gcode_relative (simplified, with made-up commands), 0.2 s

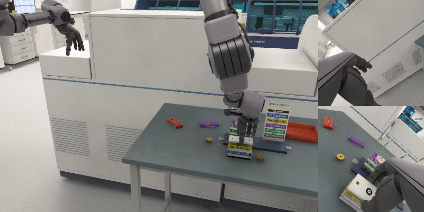R 249 -407 82, 0 0 -100, 100 5 0, 39, tips 15 20 124, 23 74 125, 5 74 125, -13 73 121, -33 69 109. L 397 395 359, 0 0 -100, -100 0 0, 96, tips 15 12 123, 26 -105 124, 5 -106 125, -16 -106 122, -40 -102 103. Base. Camera -784 -376 628, 89 26 -38, 28 -96 -1

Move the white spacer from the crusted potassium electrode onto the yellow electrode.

T1 G91 G1 X-0.3 Y-0.4 Z-8.0 A0.0 B0.0 C0.0 S23.5
T1 M100 (thumb) 1.0 7.3 -3.0
T1 M100 (index) 0.0 -3.1 -1.1
T1 M100 (middle) 0.0 -2.1 -0.2
